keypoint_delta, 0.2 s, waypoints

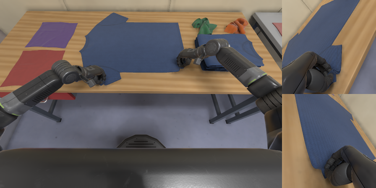R 245 562 491, 0 100 1, -71 -1 71, 0, tips 16 45 121, 20 54 123, 4 57 124, -12 56 122, -28 58 110. L -222 561 373, 0 100 1, -50 1 -86, 0, tips 17 -46 120, 20 -60 125, 4 -56 123, -12 -56 122, -28 -58 109. Base. Head 0 60. Camera 1376, 0 88 47, 100 0 0

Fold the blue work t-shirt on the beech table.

R499503501500501499500501499t504527484i499484493m501491497r500500500l501498500 L501504502499501499499501499t503473484i500523490m500508497r500501500l500501500 B500500500
